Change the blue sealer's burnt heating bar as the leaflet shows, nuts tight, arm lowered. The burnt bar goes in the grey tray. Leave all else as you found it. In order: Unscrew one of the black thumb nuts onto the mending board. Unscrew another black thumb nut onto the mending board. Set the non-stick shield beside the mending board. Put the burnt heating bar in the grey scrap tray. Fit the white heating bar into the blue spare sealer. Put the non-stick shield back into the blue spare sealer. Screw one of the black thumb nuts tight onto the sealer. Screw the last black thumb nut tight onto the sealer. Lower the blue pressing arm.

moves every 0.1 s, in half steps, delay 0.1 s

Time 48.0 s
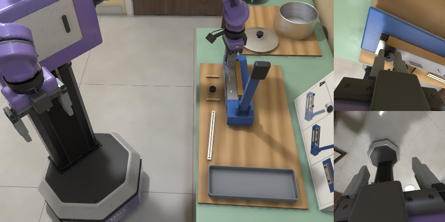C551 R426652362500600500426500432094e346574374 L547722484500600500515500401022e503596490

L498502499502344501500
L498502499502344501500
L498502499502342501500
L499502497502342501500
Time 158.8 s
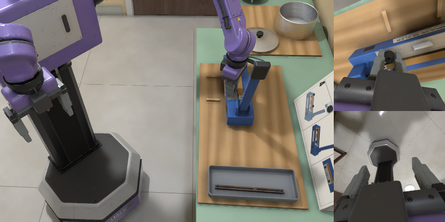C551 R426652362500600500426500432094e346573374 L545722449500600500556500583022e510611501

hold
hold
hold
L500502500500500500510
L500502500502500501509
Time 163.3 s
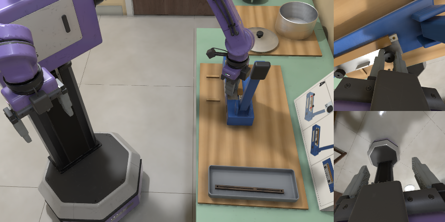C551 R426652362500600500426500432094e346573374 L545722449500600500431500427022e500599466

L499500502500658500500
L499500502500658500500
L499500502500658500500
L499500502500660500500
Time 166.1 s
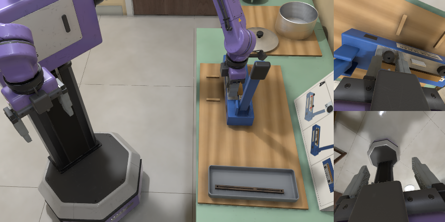C551 R426652362500600500426500432094e346573374 L545723449500600500492500600031e508605492

L500500500500342500500
L500500500500340500500
L500498500500342500500
L500498500500342500500
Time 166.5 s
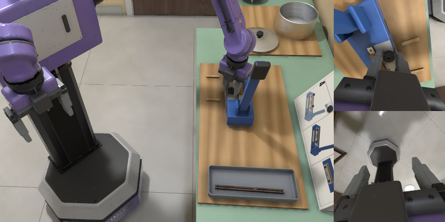C551 R426652362500600500426500432094e346573374 L545723449500600500412500547031e505600480

L500498500500342500500
L500500500500342500500
L500500500500340500500
L502500501500340500500
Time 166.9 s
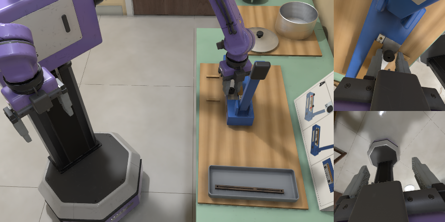C551 R426652362500600500426500432094e346573374 L545722449500600500408500461031e501599470

L502500501500340500500
L500500500500342500500
L500498500500342500500
L500500500500342500500
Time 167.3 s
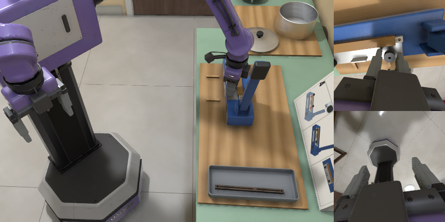C551 R426652362500600500426500432094e346573374 L545723450500600500463500407031e498599461

L500498500500342500500
L500500500500342500500
L501500498498350499469
L501500498500390500500
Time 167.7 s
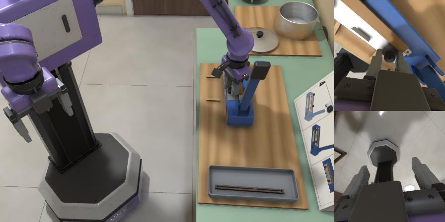C551 R426652362500600500426500432094e346573374 L545722450500600500558500418031e494601452

L500500500500438500500
hold
L500500500500502500500
L500500500500548500500
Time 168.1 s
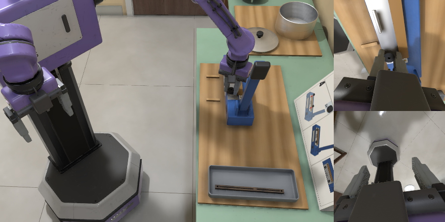C551 R426652362500600500426500432094e346573374 L545722449500600500589500454023e492602449

L500500500500598500500
L500500500500634500500
L500500500500652500500
L500500500500658500500
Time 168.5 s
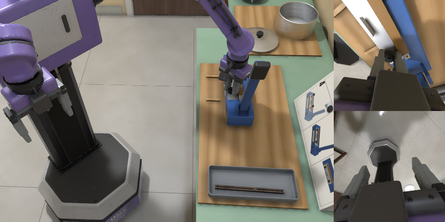C551 R426652362500600500426500432094e346573374 L545722449500600500563500423022e494601452

L499500502499658502500
L499500502499660502500
L499500502499658502500
L499500502499660502500
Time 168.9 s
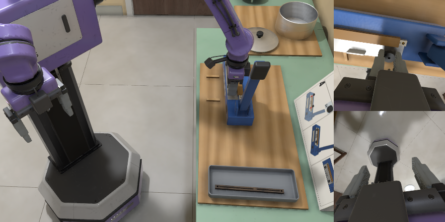C551 R426652362500600500426500432094e346573374 L545722449500600500480500402022e498599461

L499500502500658500500
L499500502500660500500e521502556
L499500502499658502500
L499500502499660502500
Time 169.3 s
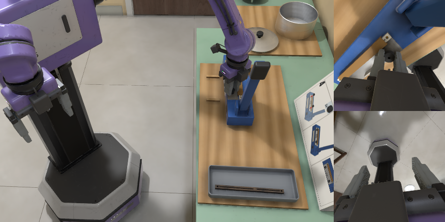C551 R426652362500600500426500432094e346573374 L545722449500600500411500454022e502599470

L499500502499658502500
L499500502500658500500
L499500502500658500500
L499500502500660500500
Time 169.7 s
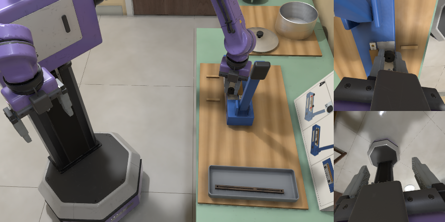C551 R426652362500600500426500432094e346573374 L545722449500600500408500540022e505600480

L499500502500660500500
L501500503500660500500
L501500503500658500500
L501500503499658502500
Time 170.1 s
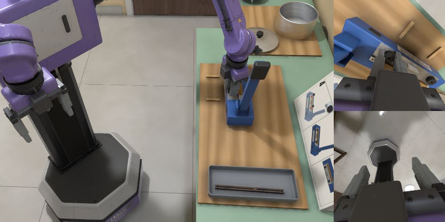C551 R426652362500600500426500432094e346573374 L545723449500600500474500596022e508605491

L502500501500650500500
L502500501500610500500
hold
L502500501500524500500
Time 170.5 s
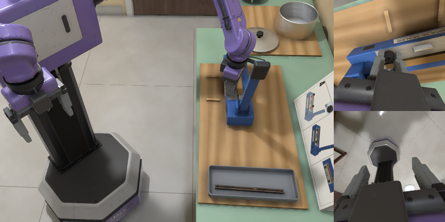C551 R426652362500600500426500432094e346573374 L545723449500600500553500585022e510611500

hold
hold
hold
L502500501500498500510
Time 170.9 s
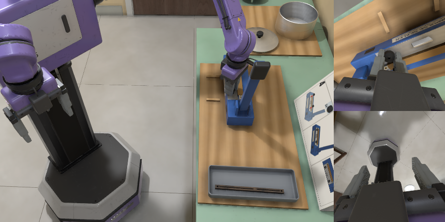C551 R426652362500600500426500432094e346573374 L545723449500600500562500579022e510612502

L502500501500498500508
L500500500
hold
L498500499500474500500
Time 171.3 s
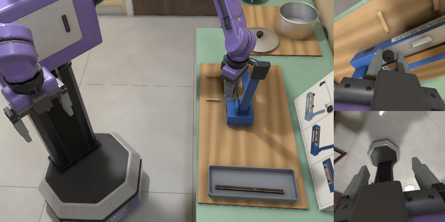C551 R426652362500600500426500432094e346573374 L545723450500600500562500579030e510612501

L498500499500426500500
L498500499500382500500
L500498500500354500500
L500498500500344500500
